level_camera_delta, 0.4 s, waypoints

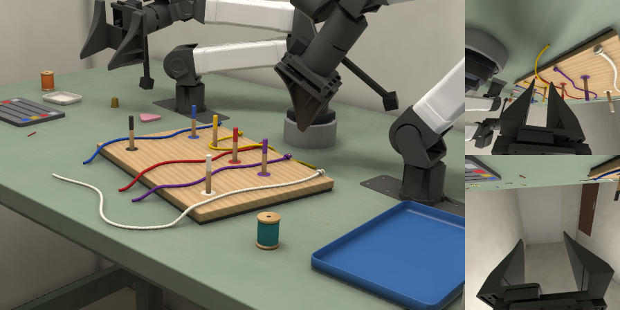R -254 302 1366, -61 16 -78, 80 13 -59, 75. L 134 350 1142, -47 84 27, -41 6 -91, 28. Camera 433, 1 34 94, 100 -2 0

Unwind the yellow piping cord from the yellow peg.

L498511520488528501500
